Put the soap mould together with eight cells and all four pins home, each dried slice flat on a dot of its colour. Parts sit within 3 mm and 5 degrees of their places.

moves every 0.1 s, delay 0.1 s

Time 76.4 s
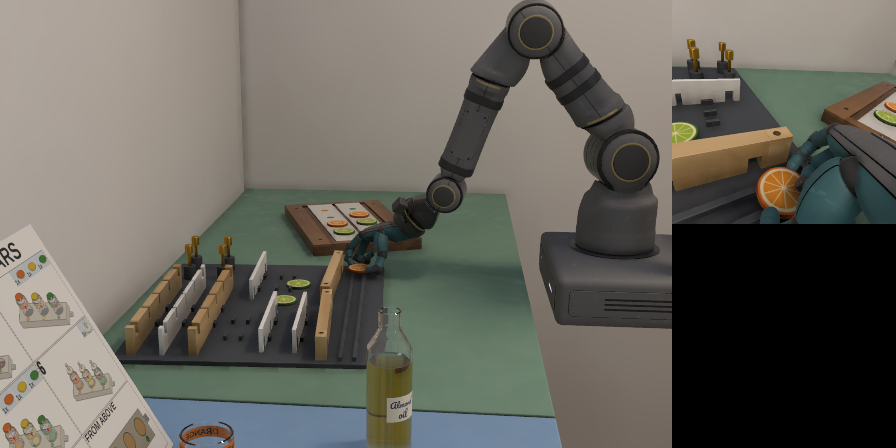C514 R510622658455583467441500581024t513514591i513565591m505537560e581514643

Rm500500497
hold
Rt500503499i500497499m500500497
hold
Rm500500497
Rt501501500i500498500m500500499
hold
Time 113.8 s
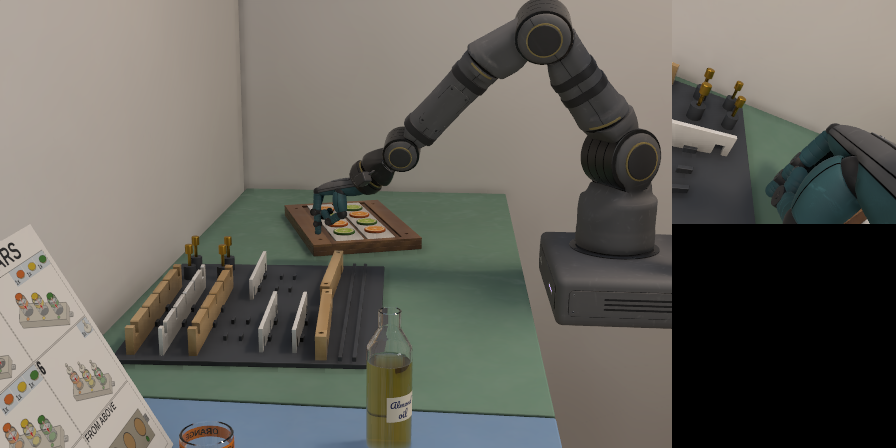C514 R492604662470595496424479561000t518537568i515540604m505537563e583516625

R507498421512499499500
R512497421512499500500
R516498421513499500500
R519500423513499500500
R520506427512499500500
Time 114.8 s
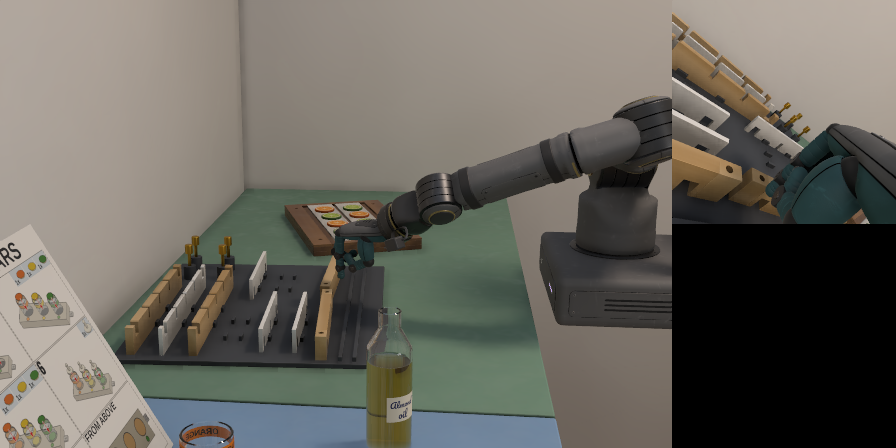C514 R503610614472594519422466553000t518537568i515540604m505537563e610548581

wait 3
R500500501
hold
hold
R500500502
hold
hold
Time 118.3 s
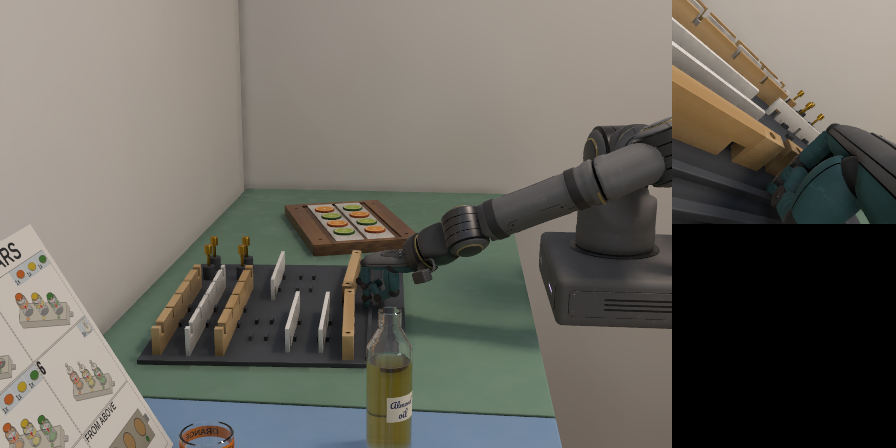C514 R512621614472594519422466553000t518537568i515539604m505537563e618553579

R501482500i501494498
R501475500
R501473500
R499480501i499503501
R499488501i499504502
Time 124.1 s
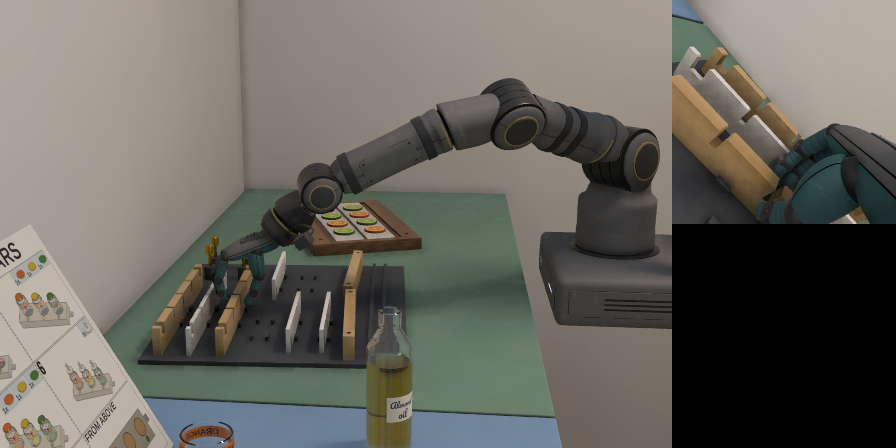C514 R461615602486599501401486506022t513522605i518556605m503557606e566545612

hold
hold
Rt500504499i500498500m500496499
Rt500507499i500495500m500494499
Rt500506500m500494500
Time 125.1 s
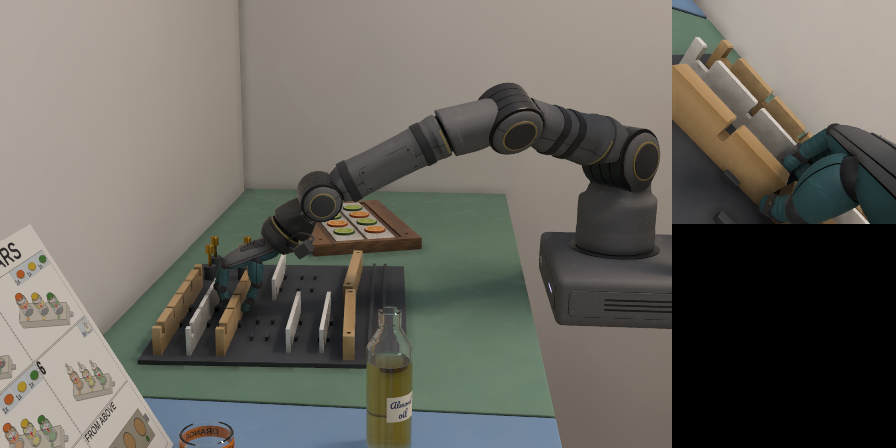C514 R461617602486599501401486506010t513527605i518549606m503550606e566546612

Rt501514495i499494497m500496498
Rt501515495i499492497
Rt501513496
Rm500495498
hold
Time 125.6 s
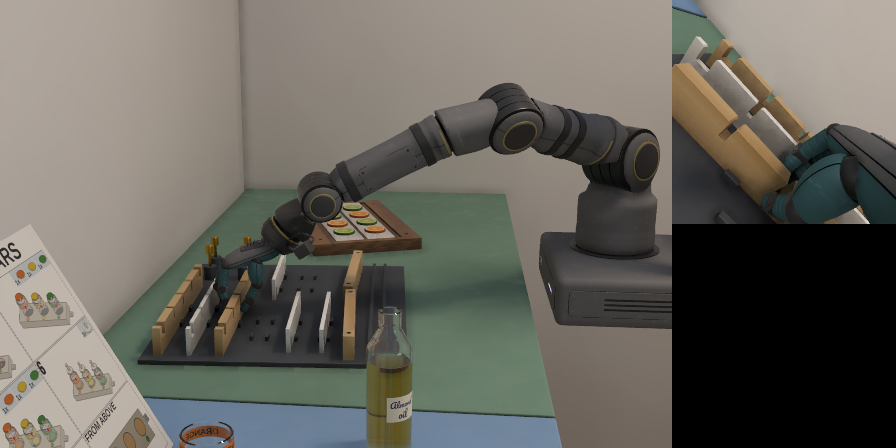C514 R461617602486599501401486506008t513530604i517550605m503550605e566546612

hold
hold
hold
R501498501
hold
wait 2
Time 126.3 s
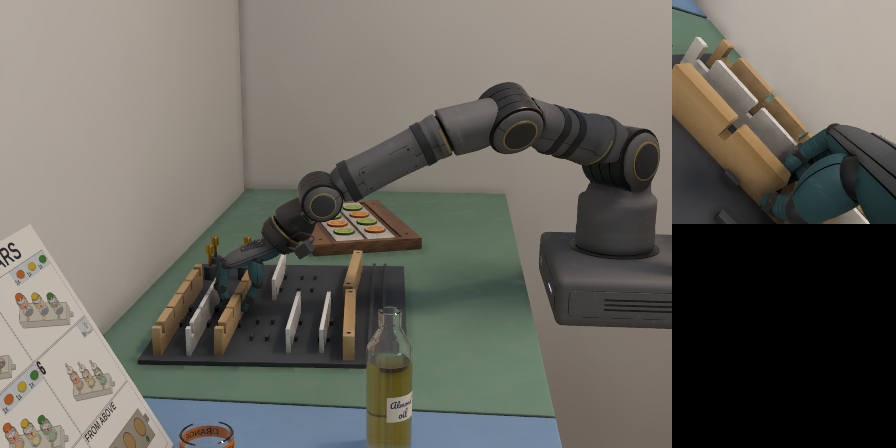C514 R461617602486599501401486506008t513530604i517550605m503550605e566546612

R500493501
R500485501
R500472501e506488499
R501460502e508482500
R504449509e511473504
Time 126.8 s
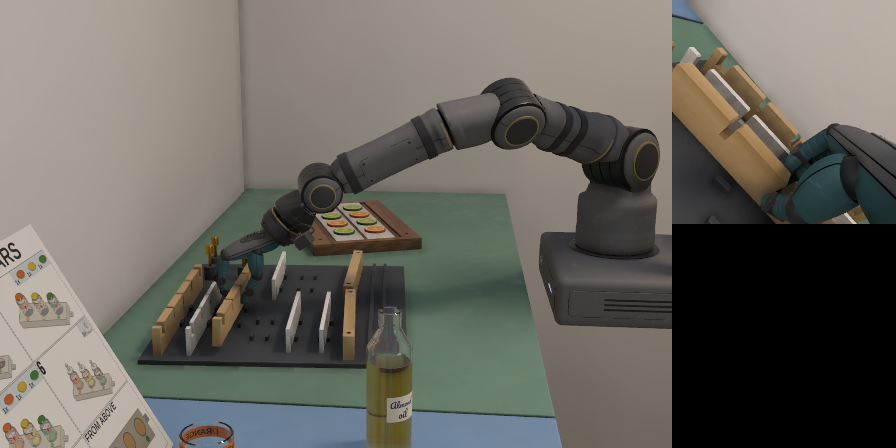C514 R461611602486599501401486506007t513530604i517550605m503550605e567543612

R508444519e514464510
R516453537500499499500e516457520
R523467553500497498500e517454530
R529482565500496497500
R531490570500495497500
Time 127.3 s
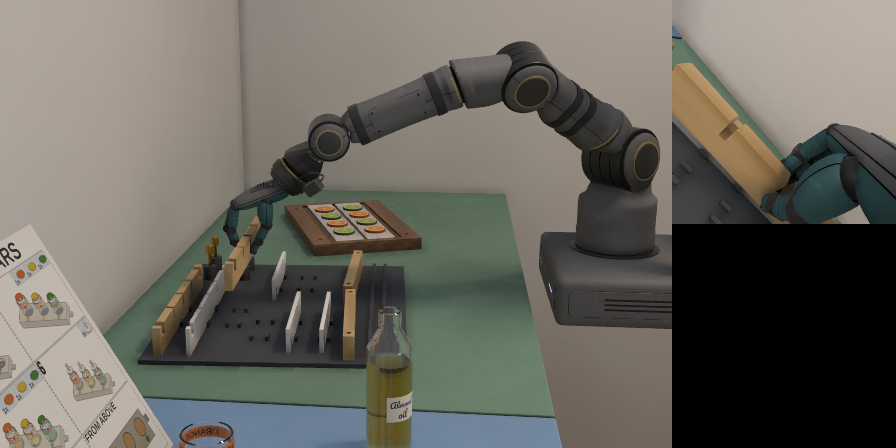C514 R467595616487599501401487504007t513530604i517550605m503550605e573527620

R532495571500495496500
R532497572500495496500
R532498572500495496500
R532498572500495497500
R533499572500495497500
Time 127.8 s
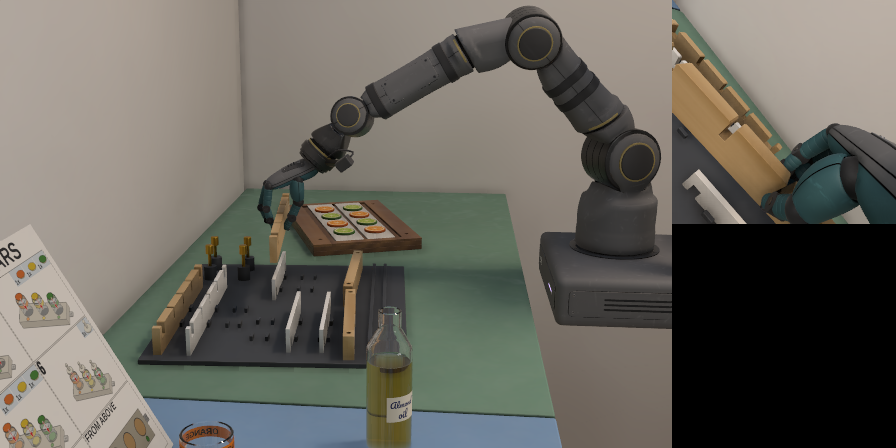C514 R479594643492600500400492497007t513530604i517550605m503549605e579516639

R533499572500495497500
R532499572500496497500
R532499572500496497500
R532499572500496497500
R532499572500495496500t500512496
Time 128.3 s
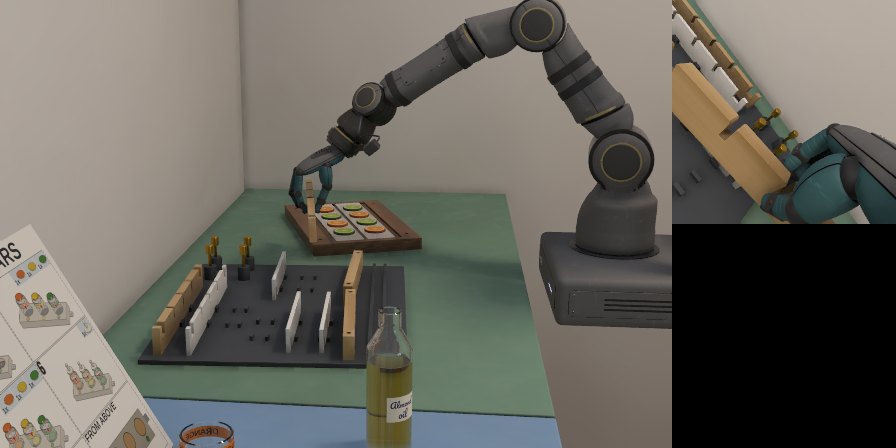C514 R491594671495600500400495492007t513530604i517550605m503549605e586512655

R532500572500495496500
R532500572501495496500
R532500572501496497500
R532499572501496497500e501510526
R532500572500496497500e499513527
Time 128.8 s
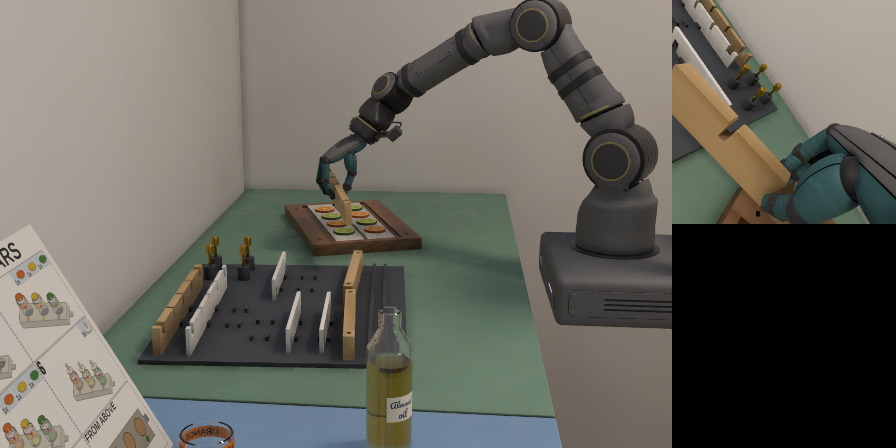C514 R504594699500600501401500485007t512530604i517549605m503550605e588514666

R532500572500496497500
R532501572500495497500
R532502571500495496500
R532505571500495496500
R531510568500496496500
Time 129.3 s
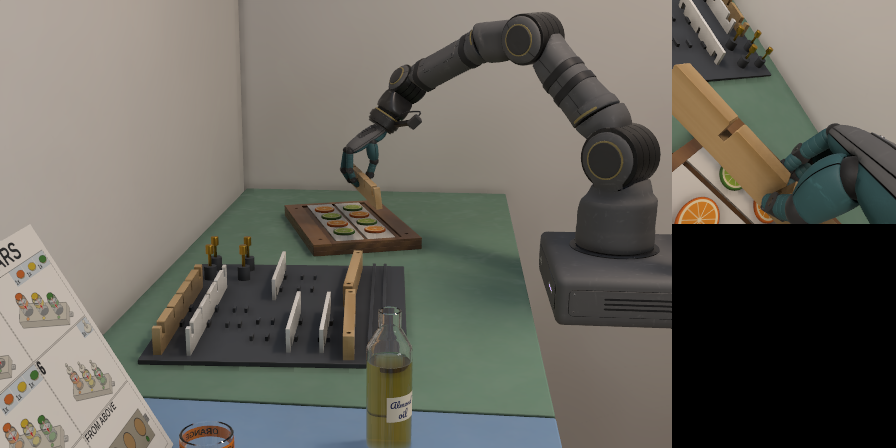C514 R516594727504600500402504479007t512530604i517549605m503550605e587523679

R526523558501497498500
R520535543
R512539525
R505535512
R501523504
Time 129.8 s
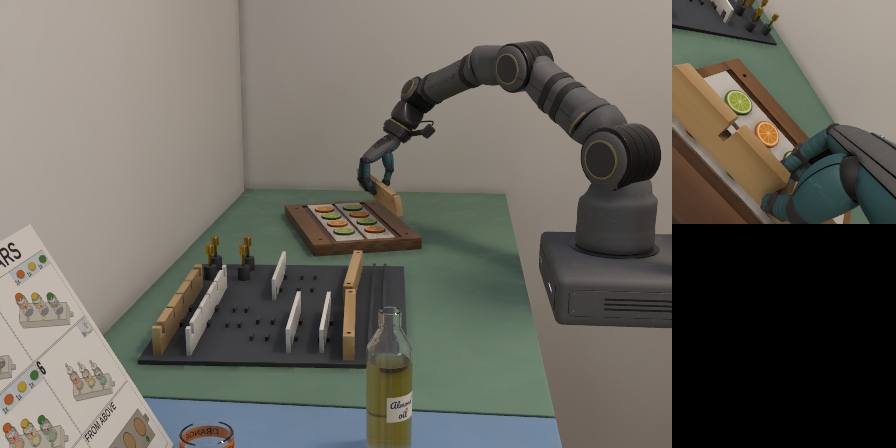C514 R523606743506600501403506476007t512530604i517549605m503550605e587535690

hold
R500504500
hold
hold
hold
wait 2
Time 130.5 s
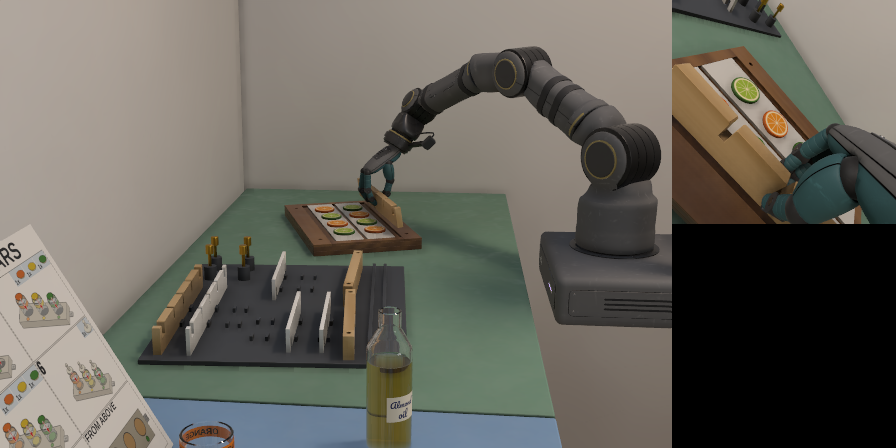C514 R524609743506600501403506476007t512530604i517549605m503550605e587536690

hold
R500500499
hold
hold
R499499499
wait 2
R500503499
R500508498
R500511497
R500511498500501499500
R500509498
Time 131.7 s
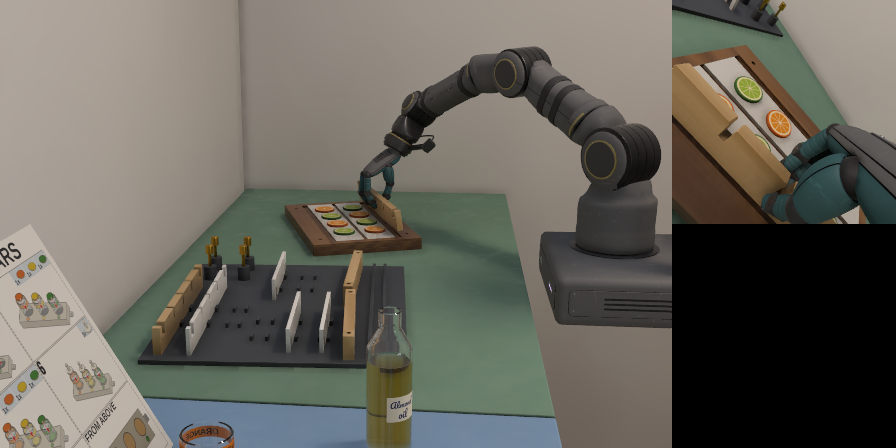C514 R523611743506600501403506476007t512530604i517549605m503550605e586537690

R500507499
R499504500
R499502502
R499500503
R499500504
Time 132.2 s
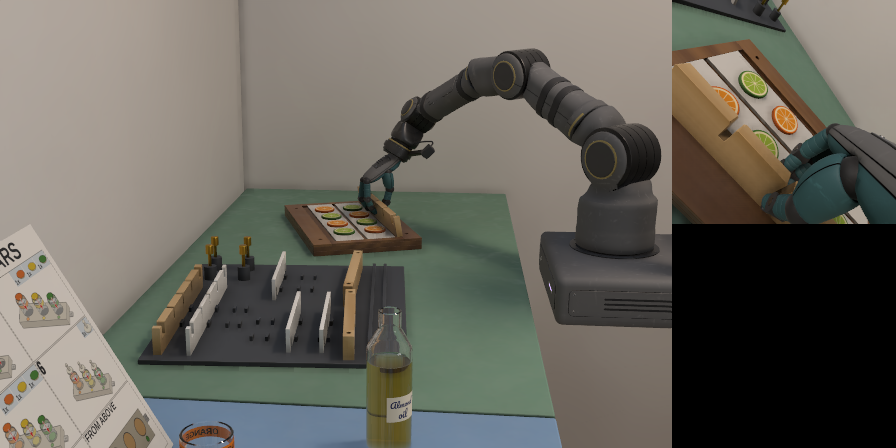C514 R523614743507600501403507477007t512530604i517549605m503550605e586538691

R498500502
R497500500
R497500499500500501500
R497500499500500503500
R500501499499500506500
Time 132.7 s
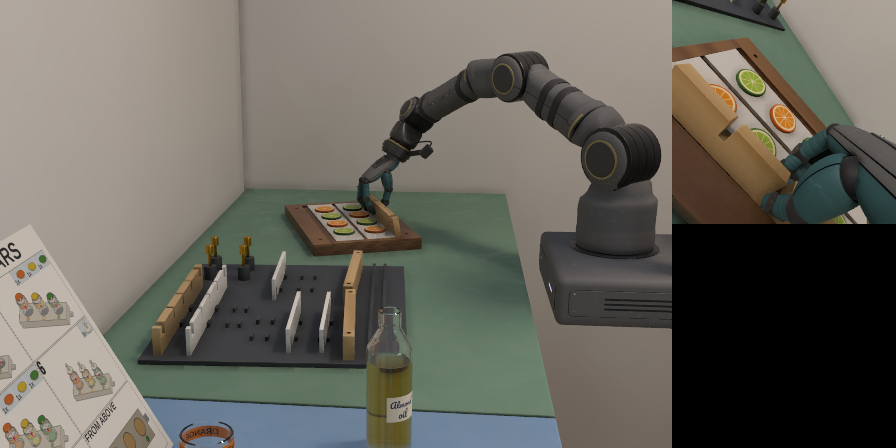C514 R523614743507600501403507477008t512529604i517549605m503549605e586538691

R502502500498500509500
R504502500498500510500
R504502500498500510500
R503501500498500508500
R502502500499500506500
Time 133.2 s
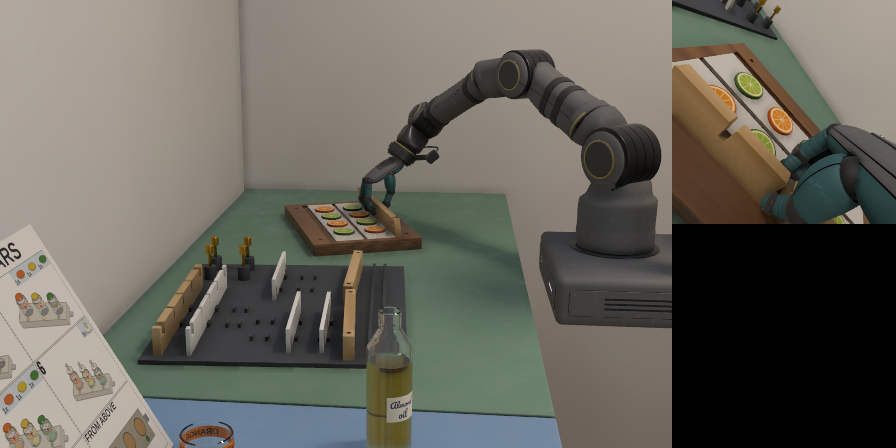C514 R523615743496600499403496477007t512529604i517549605m503549605e590537693

R501501500
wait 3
Rt499510497i500494498m501497499
Rt500503499i500498499m500499499
Rt500499500i500501500m500501500
Rt500499500i500501500
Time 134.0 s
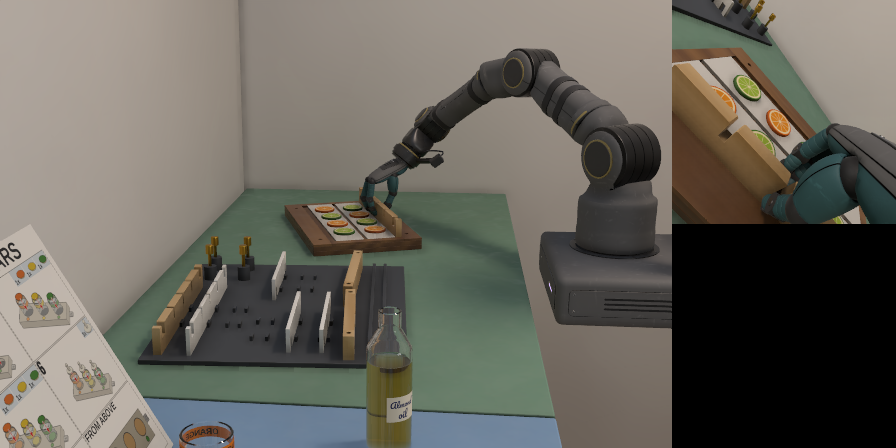C514 R524615743492600498403491477011t512528604i517551605m503551605e591537694

Rt500498500i500502500m500502500
Rt500498500i500502500m500503500
R500500500t500495500i500505500m500505500
Rt501495500
Rm500503500
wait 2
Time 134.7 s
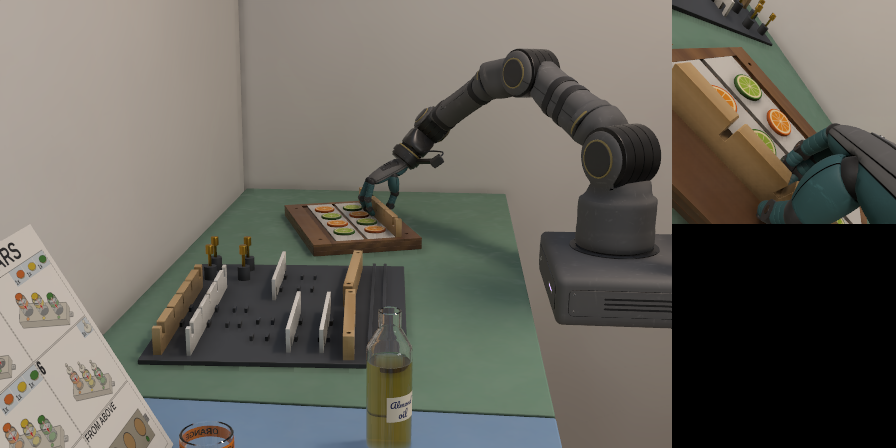C514 R524615743492600498403491477021t513522604i517556605m503556605e591537694

hold
R500488500
R499476498
R494463490
R488458478t500503500i501499500m501498500
R479464461499501501500m501500500
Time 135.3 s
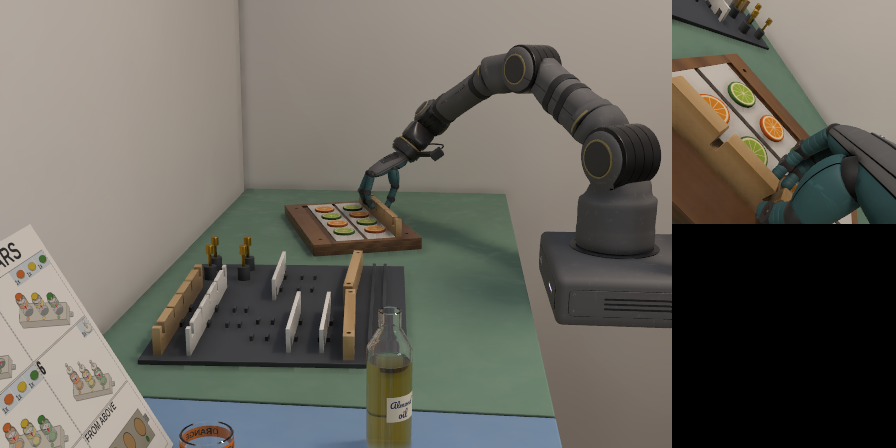C514 R523608742491600499403491477022t513522604i517556605m503556605e592532691

R473474448499502502500t501507498i500497499m500498499
R468485439499504502500t500499500i500500501m500501500
R466492435500505502500t500504499i500498500m500499500
R465496433500505502500t500507498i500496499m500497500
R465499432500504502500t500499501i500499500m500499501
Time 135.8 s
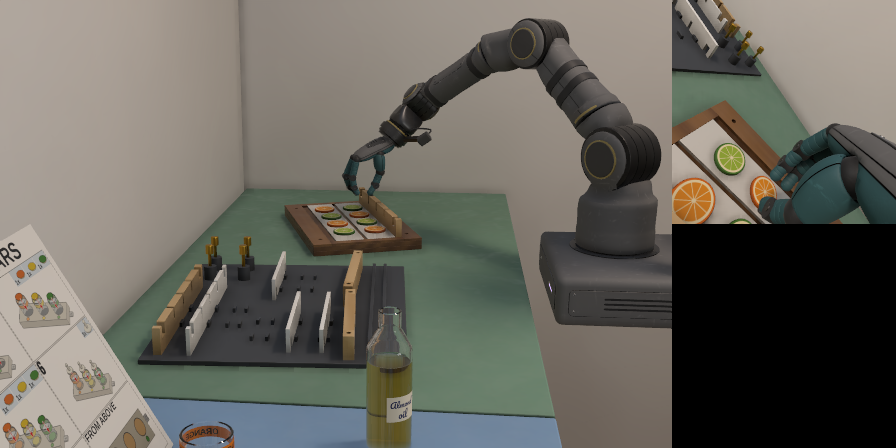C514 R512599722489599499402489481015t513527604i518554605m504555605e591520679

R465499432499504502500t500499500i500499500m500501500
R465500433499504502500t500503499i500496499m500499499
R465499433499504502500t500497501i500501500m500499500
R465500433500504503500
R465500433500504503500m500500501
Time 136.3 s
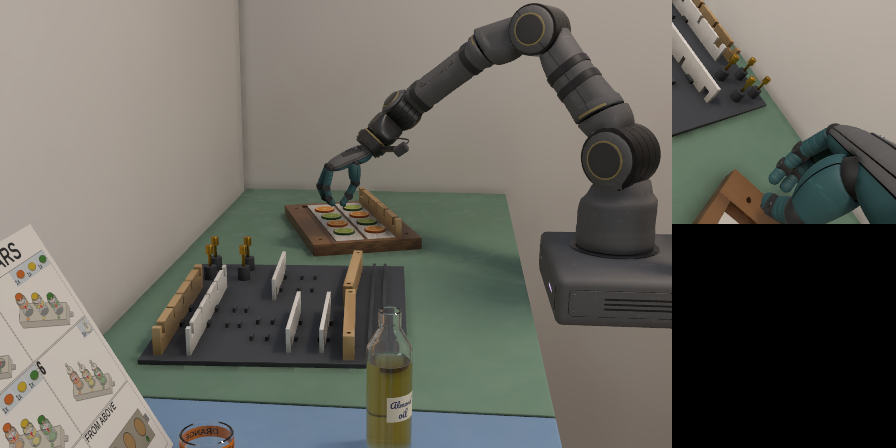C514 R499599696486599498402486487012t513528604i518551604m504553605e589516669

R464500433500504503500
R464500433500504502500
R464499433500504502500
R465499433500504502500
R465499433500504503500
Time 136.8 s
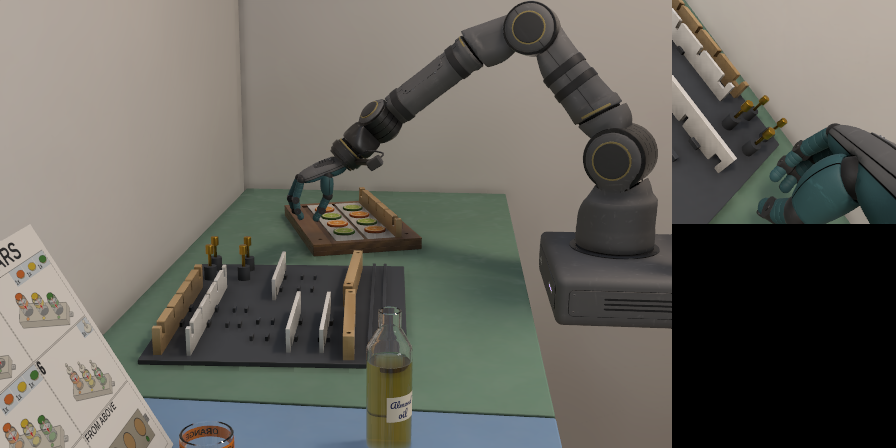C514 R485599670484599499402484492016t513525605i518554605m504554605e582516659

R465500433
R464500433500504503500
R464500433500504502500
R464499433500504503500
R465498432500504503500
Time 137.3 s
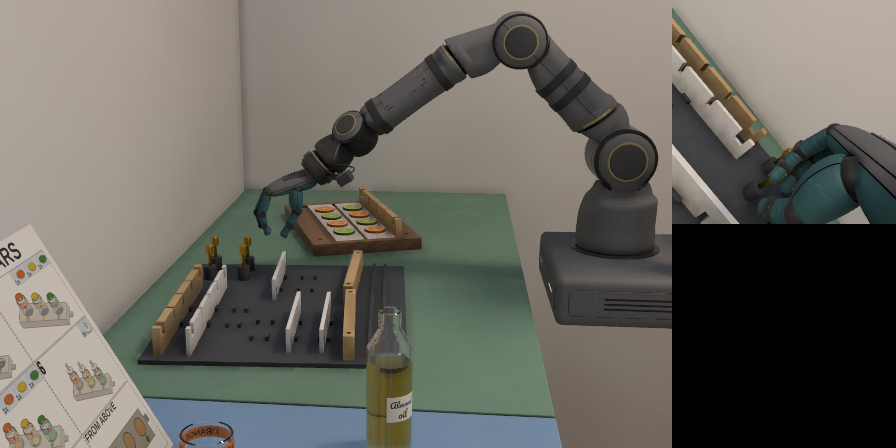C514 R471600644481598500402481498016t513525605i518554605m504553605e573521638

R465499433500505504500
R465500432500506504500
R465502432500506504500
R466506434
R470511440
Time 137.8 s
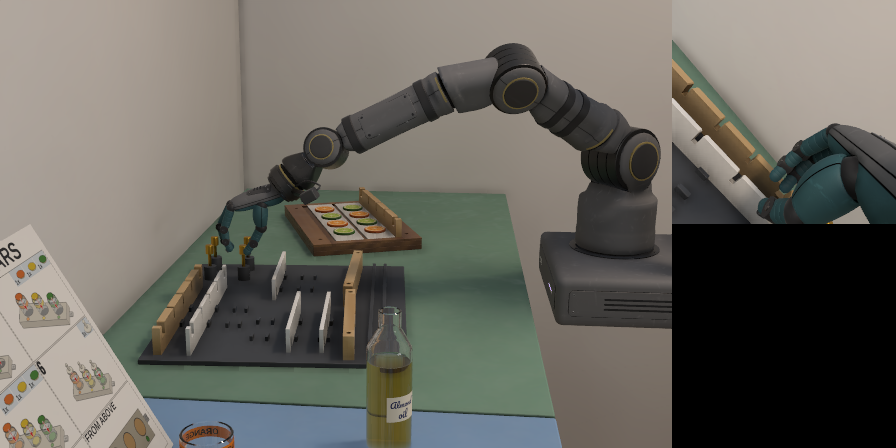C514 R457600618477597501403477505016t513525605i518554605m504553605e568539615

R478517454
R486520469
R493515484
hold
R499503499
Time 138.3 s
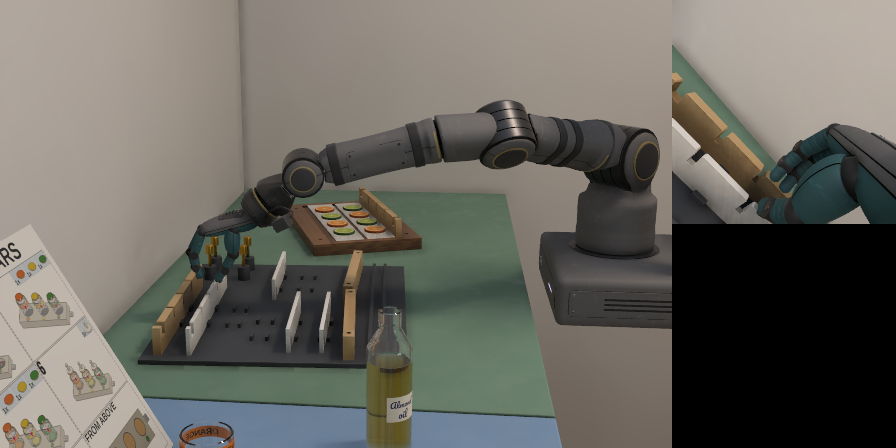C514 R450606603476597502403476506016t513525605i518554605m504553605e564554611

hold
hold
hold
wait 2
R500499503
R500498503
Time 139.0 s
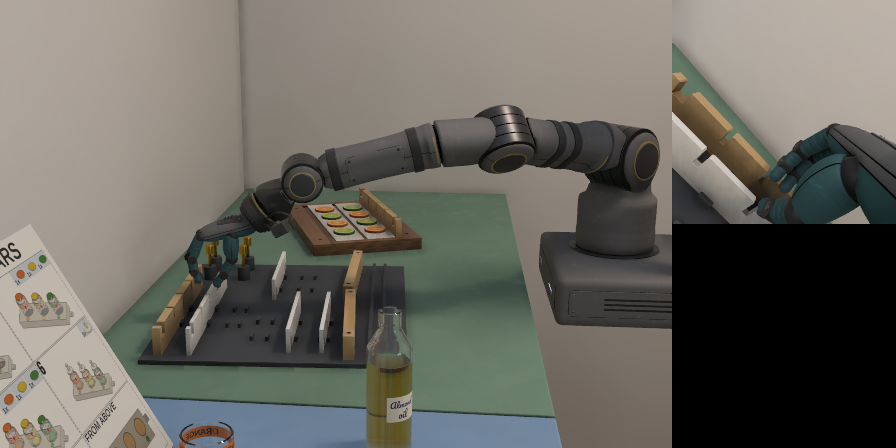C514 R450606602476597501403476506016t513525605i518554605m504553605e564554612

hold
hold
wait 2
R500506501
R500512501
R500517501
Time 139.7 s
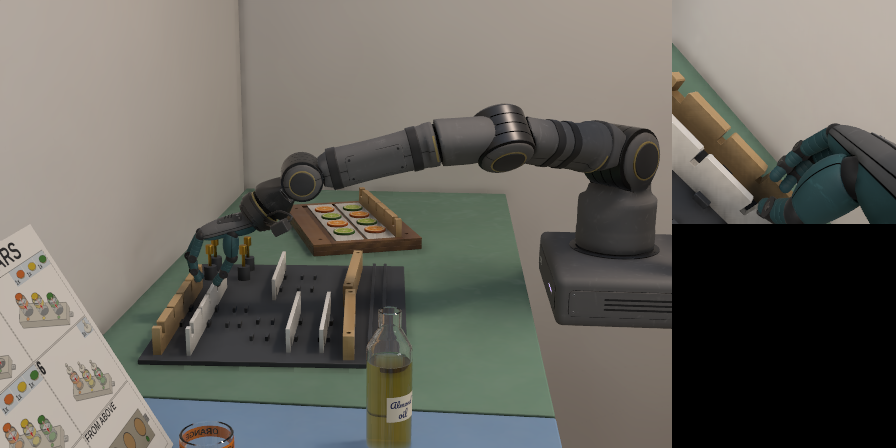C514 R450607603476597501403476506016t513525605i518554605m504553605e563554612

R500518501
R501518501
R501517501
R500516501
R500515501
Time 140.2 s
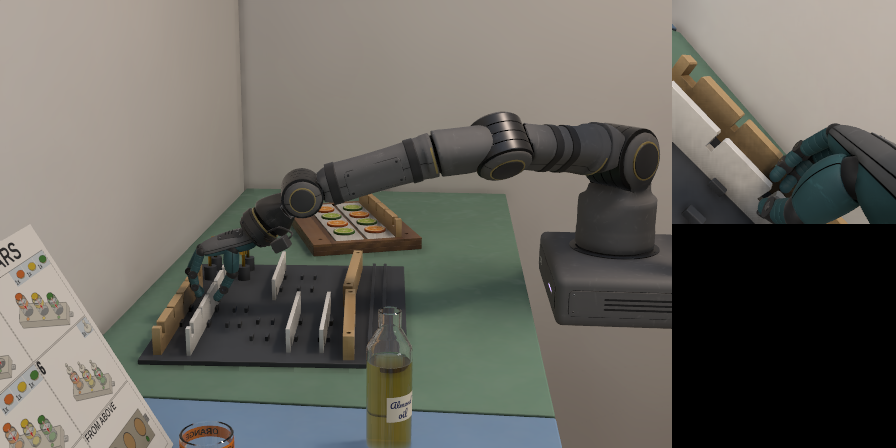C514 R450614603476597501403476506016t513525605i518554605m504553605e563558612

R500510501
R500505501
hold
Rt500504500i500499501m500497500
Rt500506500i500496501m500495500
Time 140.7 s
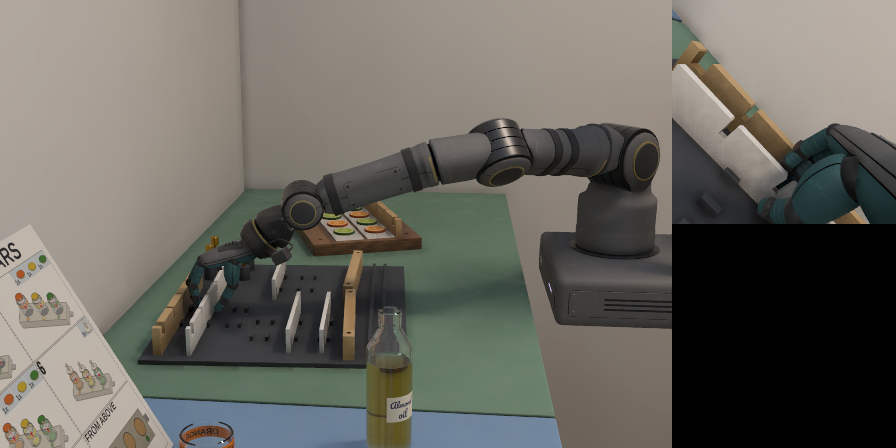C514 R450617603476597501403476506016t513525605i518554605m504553605e562559612

Rt500506500i500495500m500495500
Rt500505500i500493500m500495500
Rt500505500i500493500m500495500
Ri500494500m500494500
Rt500503499i500497499m500499499
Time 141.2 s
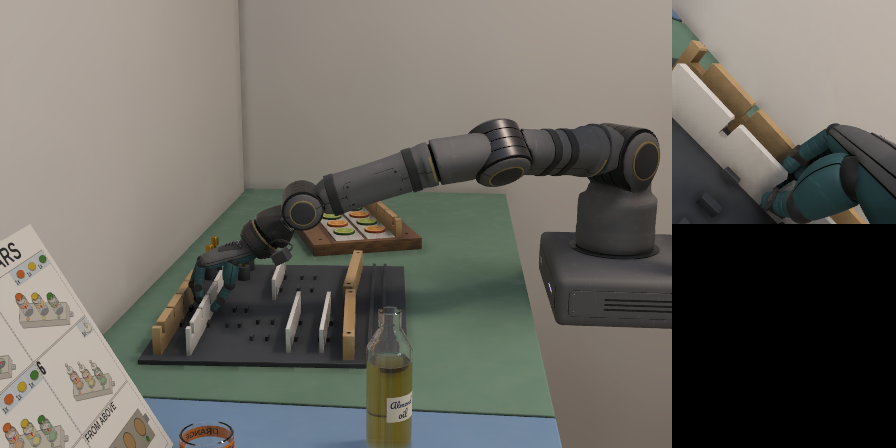C514 R450617603476597501403476506004t513531605i518547607m503547606e562559612

Rt501508497i499496497m500498498
Rt501512495i499494497
hold
Rt501511496m500496498
Ri500493497
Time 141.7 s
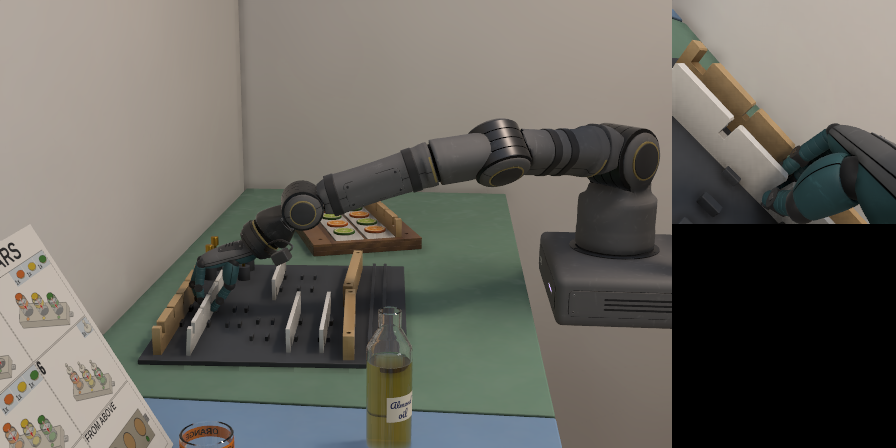C514 R450617603476597501403476506002t513532604i518546606m503547605e562559612

Rt501510497
hold
hold
R500493501
R500486501
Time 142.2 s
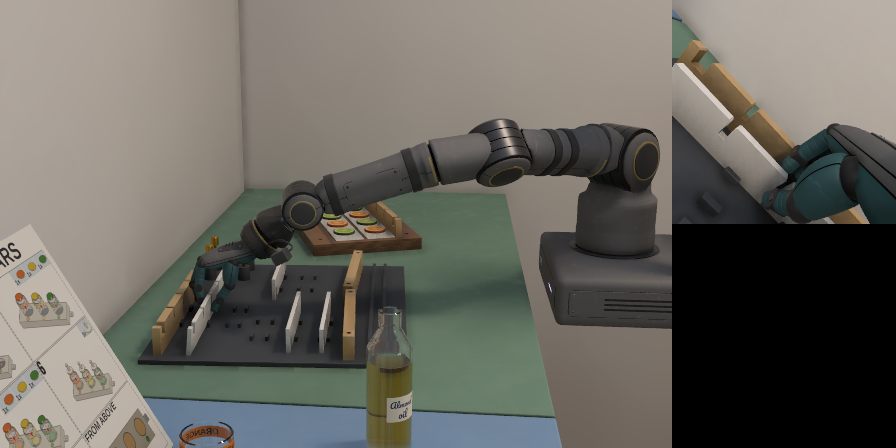C514 R450617603476597501403476506002t513532605i518546605m503546605e562559612

R500473501
R501461502e505483496
R503449506e508472498
R507443515e511463499
R513449533500499501500
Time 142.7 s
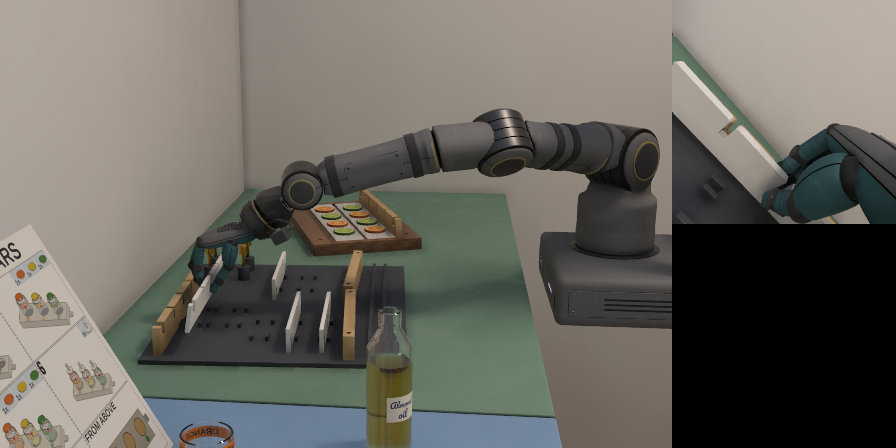C514 R450605604476597502403476506002t513532605i518546605m503546605e564551611

R521463550500498501500
R527478563500497501500
R531489569500495500500
R532495570500495500500
R532498570500495500500
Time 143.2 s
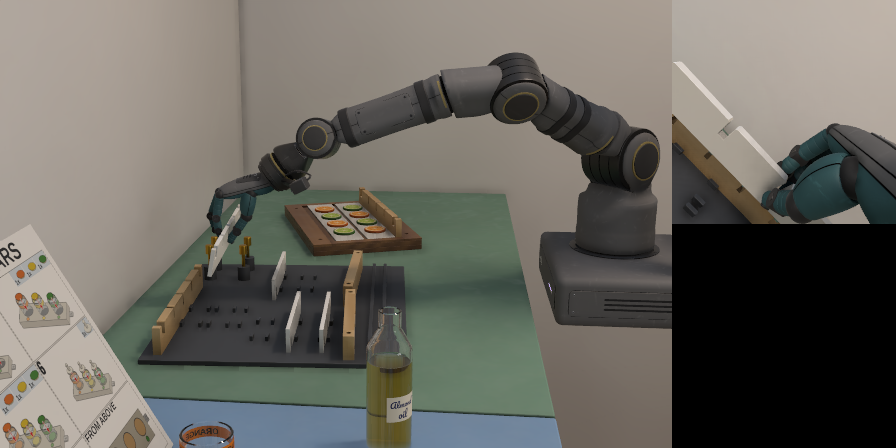C514 R458593624475597500403475503002t513532605i518546605m503546605e570529623

R531498570500495501500
R531498570500495501500
R531497570500495501500e521481571
R531497570500495501500
R531497570500495501500
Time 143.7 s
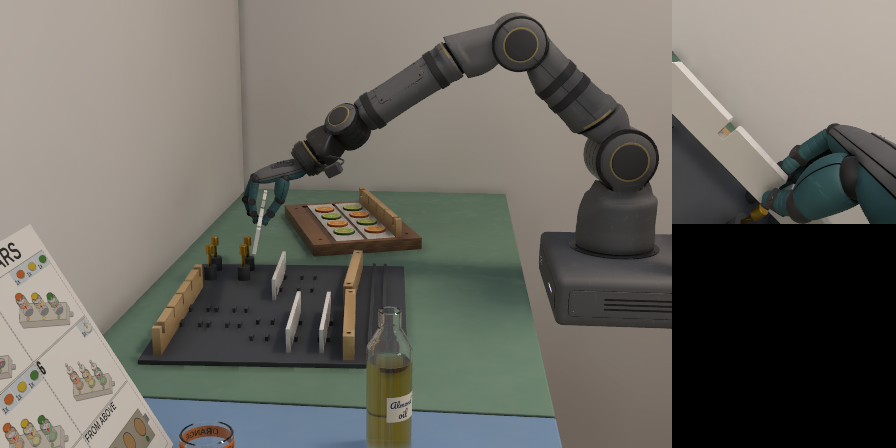C514 R470593651473596499404473497002t513532605i518546605m503546605e577518651

R531498571500495501500
R531499572500495501500
R530500572500496501500
R530500572500496501500e515502527
R530500572499496501500
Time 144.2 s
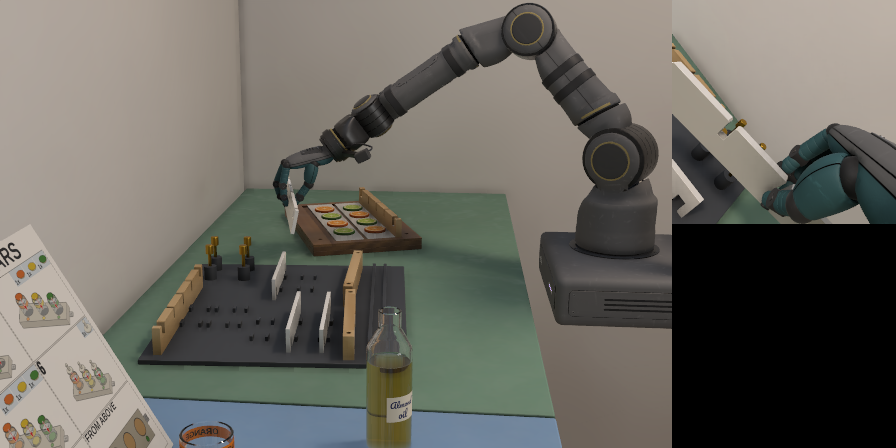C514 R481593678472596497404472491002t513532605i518546605m503546605e586517668

R531500572499496501500
R531500572499496500500
R531500572500496500500
R531500571500495501500
R531502571500495501500
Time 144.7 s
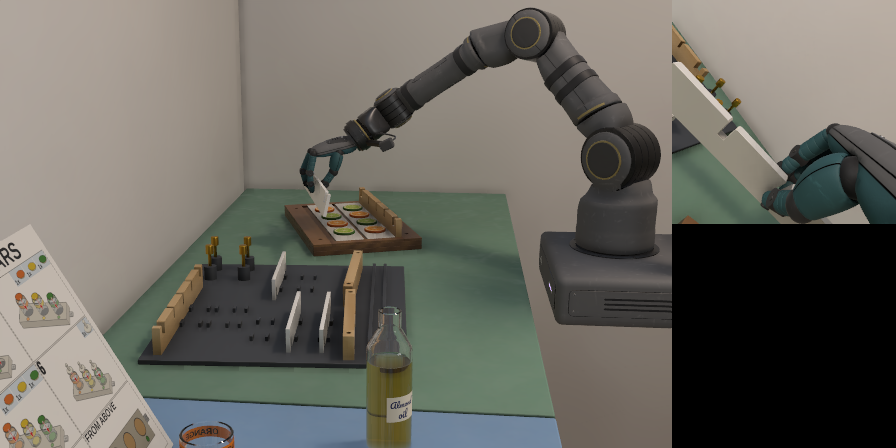C514 R493592706471596495405471486002t513532605i518546605m503546605e589521678

R531503571500495501500
R530507570500495501500
R529512567500496501500
R523526554
R517538539
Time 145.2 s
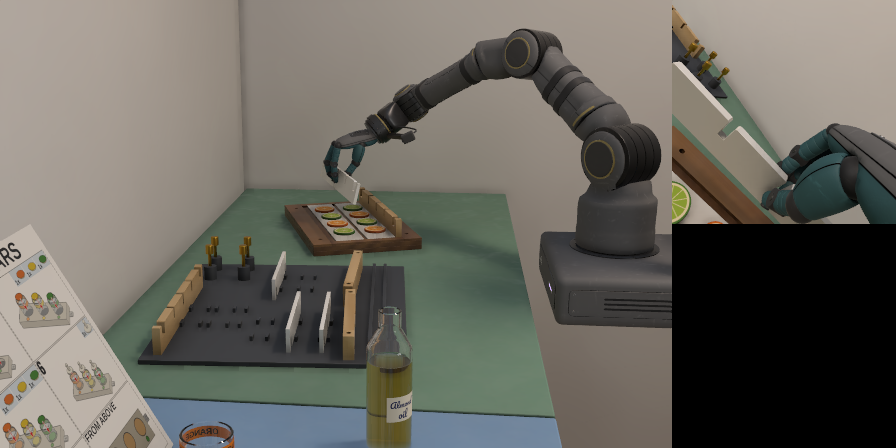C514 R504595733470595493407470479002t513532605i518546605m503546605e590533690

R509541521
R504536510
R501523503
Rt501512496i499494498m501497499
hold
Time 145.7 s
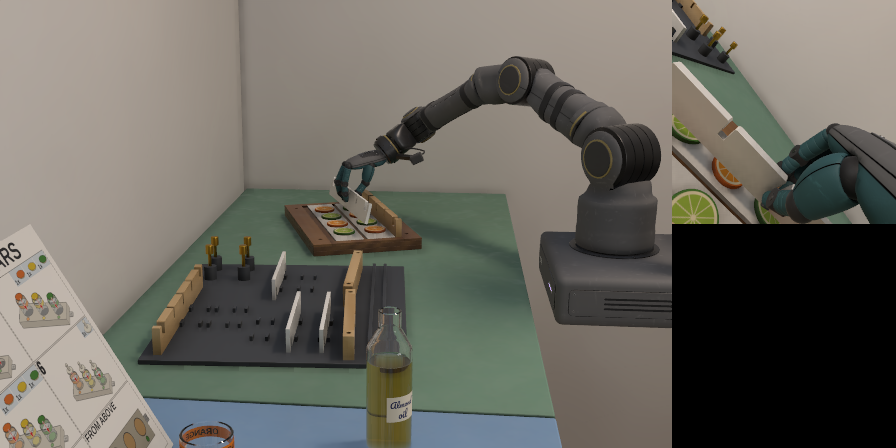C514 R508608741470595492407469479002t513532605i518546605m503546605e589542695

hold
hold
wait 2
R500500499
R500500498
hold
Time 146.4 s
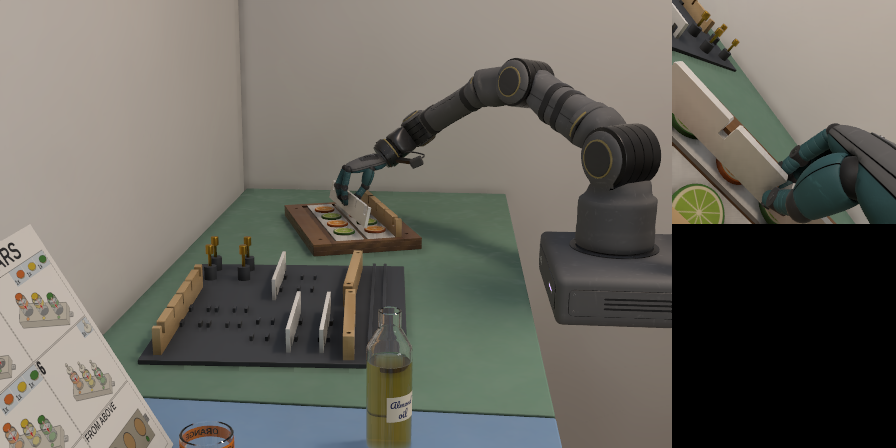C514 R508609741470595493407469479002t513532605i518546605m504547605e589542695

hold
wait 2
R500504499501500498500
R500508498502500496500
R500511498503501495500
R500511498503501495500
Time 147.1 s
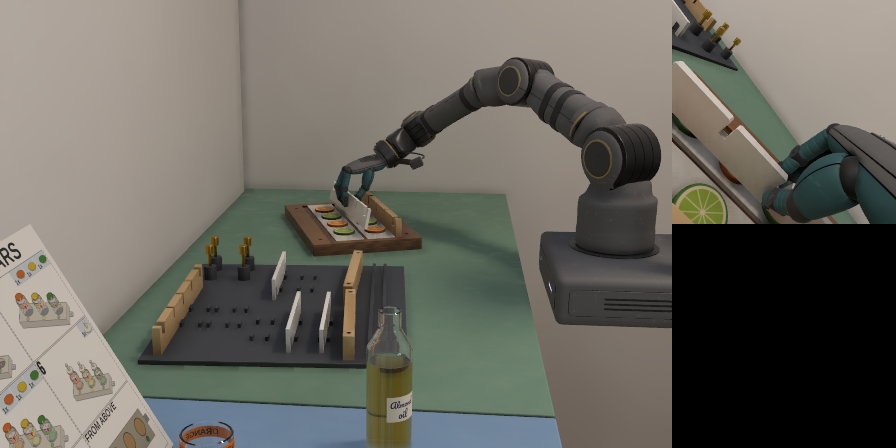C514 R508610740472596494407472479002t513532605i518546605m504547605e589542695

R500509499
R500507499
R499504501
R499502502
R499501503
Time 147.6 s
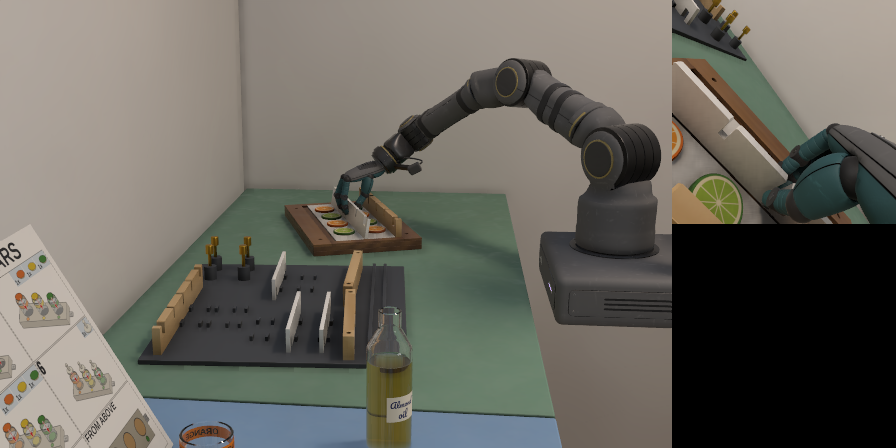C514 R508613740476597496405475479002t513532605i518546605m504547605e588542695

R500501503
R501501502
R503500501500500499500
hold
R502501500501500497500
